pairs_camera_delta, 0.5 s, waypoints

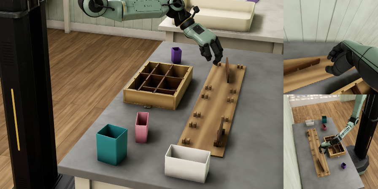R 293 -150 1834, 32 81 49, 58 24 -78, 27, tips 19 33 149, 31 79 150, 8 79 150, -14 48 80. Base. Camera 748, 2 -91 -42

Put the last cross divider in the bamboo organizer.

position x=+66 y=-17 z=+48 rotation rx=-0.4 ry=-30.2 rz=-12.2 grip=+1 thumb thumb_x=+0 thumb_y=+0 thumb_z=+0 middle middle_x=+0 middle_y=+0 middle_z=+0 ring ring_x=+0 ring_y=+0 ring_z=+0 | base forward=+0 left=+0 turn_left=+0.0
